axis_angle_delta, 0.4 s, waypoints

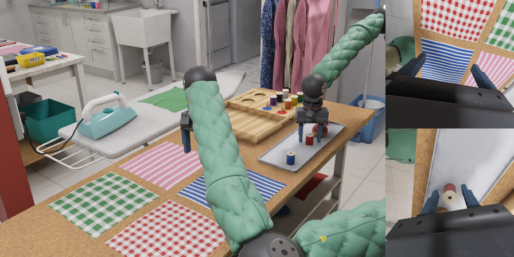R 547 -79 28, 0 0 -100, 87 50 0, 54. L 639 451 182, 0 -1 -100, 100 -5 0, 110. Base. Camera 52 1203 706, 58 -70 -42, -79 -62 -5

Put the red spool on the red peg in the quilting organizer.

right position: 0.0 0.0 0.0; gripper: 4.8
left position: 0.0 0.0 0.0
